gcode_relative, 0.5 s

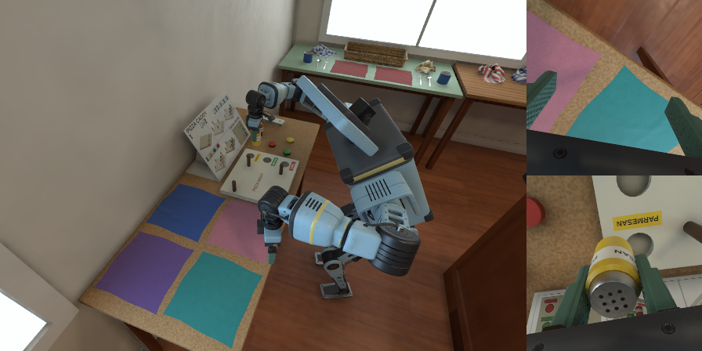R 520 -299 932, -1 0 -100, 27 96 0, 42. L 483 353 973, 0 0 -100, 0 100 0, 110. Base. Camera 546 836 1749, -5 -72 -69, -100 4 3

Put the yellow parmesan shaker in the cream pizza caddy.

T1 G91 G1 X25.0 Y25.3 Z-41.0 A0.1 B0.0 C0.7 S32.4
